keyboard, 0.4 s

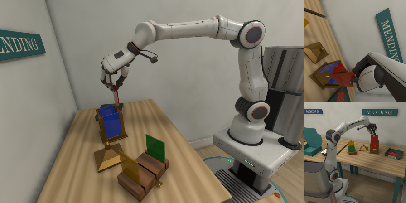R -196 200 662, -29 87 39, -85 -4 -53, 0, tips 22 57 177, 34 77 178, 9 76 178, -15 61 80, -31 59 72. Camera 473, -2 40 92, 100 5 0

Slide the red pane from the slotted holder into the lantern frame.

> f10
